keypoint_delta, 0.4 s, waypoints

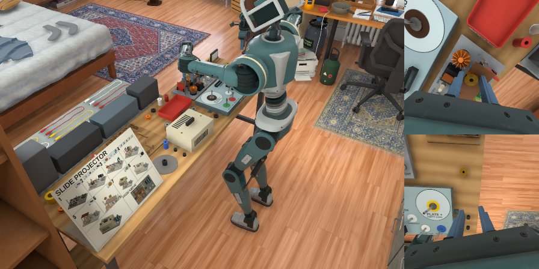R 257 1049 2049, -1 100 0, 28 0 96, 31. L -92 1102 1737, 1 100 0, -99 1 16, 36. Base. Camera 1201, -1 67 75, 100 1 0

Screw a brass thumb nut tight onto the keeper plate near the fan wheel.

R500500500 L500500501512500455488501543 B500500500
